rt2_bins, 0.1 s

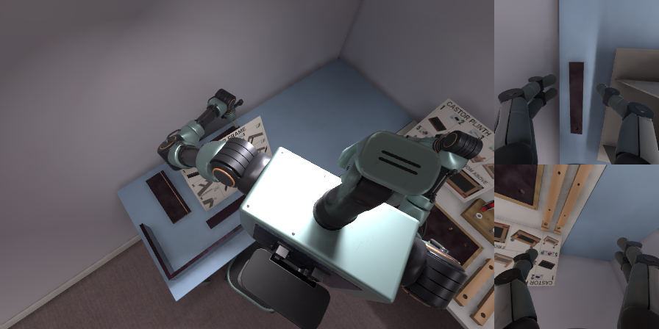R 602 -232 338, 41 16 -90, -14 98 11, 119, tips 0 -69 145, 12 68 147, -12 67 147. L 434 519 137, 21 7 -97, -36 -92 -14, 59, tips 0 39 145, 12 -38 146, -12 -37 146. Base. Camera -133 82 1195, 35 21 -91, 53 -85 1

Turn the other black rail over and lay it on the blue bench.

0 128 128 128 128 128 128 14 128 128 128 128 128 128 128 128 128 113 135 120 126 136 130 135 128 128 128 128 128 128 128 128 128 128 128 128
